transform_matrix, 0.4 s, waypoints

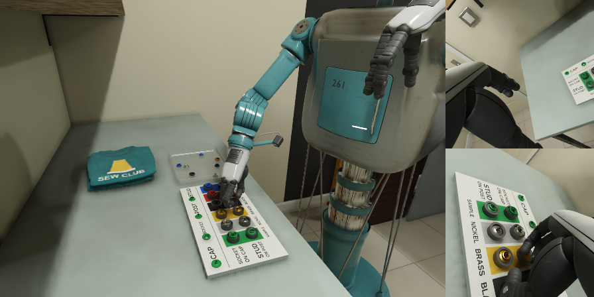R 529 -18 31, 3 3 -100, 88 47 4, 13, tips 17 27 106, 17 66 108, 7 44 74. L 398 222 349, 0 0 -100, -100 0 0, 96, tips 15 12 123, 21 -106 124, 4 -106 125. Base. Camera 866 431 429, -51 -76 -41, -83 56 0
right matrix: -0.472 0.881 0.029 0.529 0.882 0.471 0.026 -0.018 0.009 0.038 -0.999 0.031; gripper: 0.013; thumb: 0.017 0.027 0.106; index: 0.017 0.066 0.108; middle: 0.007 0.044 0.074
left matrix: 0.000 -1.000 0.000 0.398 -1.000 0.000 -0.001 0.222 0.001 0.000 -1.000 0.349; gripper: 0.096; thumb: 0.015 0.012 0.123; index: 0.021 -0.106 0.124; middle: 0.004 -0.106 0.125
base: 0.000 0.000 0.000

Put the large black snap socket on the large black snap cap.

right matrix: -0.478 0.878 0.003 0.532 0.877 0.477 0.063 -0.162 0.054 0.032 -0.998 0.039; thumb: 0.017 0.028 0.106
left matrix: 0.000 -1.000 0.000 0.398 -1.000 0.000 0.000 0.222 0.000 0.000 -1.000 0.349
